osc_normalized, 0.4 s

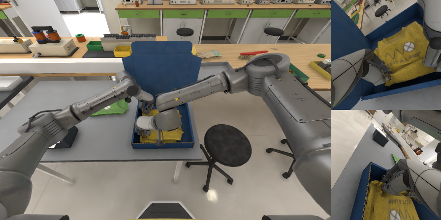R 484 114 41, 16 11 -98, 33 93 16, 0, tips 17 44 134, 26 60 136, 4 55 135, -11 52 131. L 627 113 41, -5 17 -98, -24 95 18, 0, tips 17 -43 134, 26 -55 136, 4 -55 136, -11 -52 132. Base. Head 0 49. Camera 134 1 623, 66 0 -75, 0 -100 0

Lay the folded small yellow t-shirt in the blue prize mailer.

[0.000, 0.000, 0.000, 0.000, 0.000, 0.000, 0.40, -0.038, -0.277, 0.080, 0.018, 0.198, 0.039, 0.014, 0.155, 0.020, 0.000, 0.091, -0.001, 0.000, 0.000, 0.000, 0.000, 0.000, 0.000, 0.42, -0.037, 0.277, 0.079, 0.014, -0.221, 0.037, 0.009, -0.155, 0.025, 0.000, -0.088, -0.004, 0.000, 0.000, 0.000, 0.000, 0.000]
